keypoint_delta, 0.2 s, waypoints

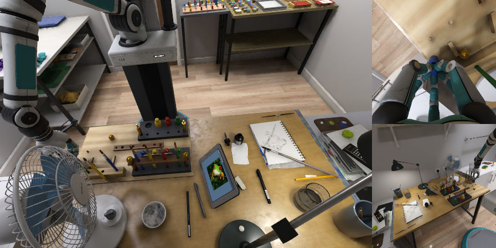R -529 597 362, 0 100 0, 5 0 -100, 11, tips 0 -14 146, 14 -5 146, 8 11 146, -8 11 146, -12 -4 146. Base. Camera 668, -5 76 65, 100 7 0

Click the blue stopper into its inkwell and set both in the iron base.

R500503500499500496499500505t500519487i472508479m484476479r517477480l526509480 B500500500
